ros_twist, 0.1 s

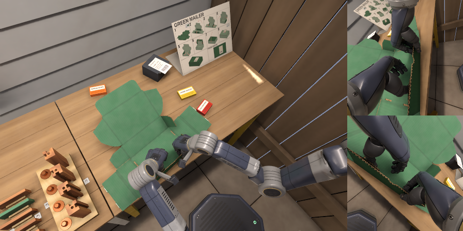R 484 63 46, -21 -2 -98, 97 10 -21, 0, tips 15 39 125, 20 51 126, 5 51 124, -13 49 121, -27 50 110. L 509 160 44, -7 -4 -100, -51 86 0, 41, tips 15 -19 124, 21 -75 125, 4 -75 125, -13 -75 121, -27 -78 110. Base. Camera 330 335 896, 33 -39 -86, -67 -74 7

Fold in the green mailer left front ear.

right_twist: {linear: {x: 0.000, y: 0.000, z: 0.000}, angular: {x: 0.00, y: 0.00, z: 0.00}}
right_gripper: {position: 0.000}
right_thumb: {thumb_x: 0.000, thumb_y: 0.000, thumb_z: 0.000}
right_index: {index_x: -0.002, index_y: 0.029, index_z: 0.020}
right_middle: {middle_x: 0.000, middle_y: 0.000, middle_z: 0.000}
right_ring: {ring_x: 0.000, ring_y: 0.000, ring_z: 0.000}
right_little: {little_x: 0.000, little_y: 0.000, little_z: 0.000}
left_twist: {linear: {x: 0.030, y: 0.027, z: 0.016}, angular: {x: 0.02, y: -0.02, z: 0.22}}
left_gripper: {position: 0.041}
left_thumb: {thumb_x: -0.001, thumb_y: 0.002, thumb_z: 0.011}
left_index: {index_x: 0.000, index_y: 0.000, index_z: 0.000}
left_middle: {middle_x: 0.000, middle_y: 0.000, middle_z: 0.000}
left_ring: {ring_x: 0.000, ring_y: 0.000, ring_z: 0.000}
left_little: {little_x: 0.000, little_y: 0.000, little_z: 0.000}
cmd_vel: {linear: {x: 0.000, y: 0.000}, angular: {z: 0.00}}
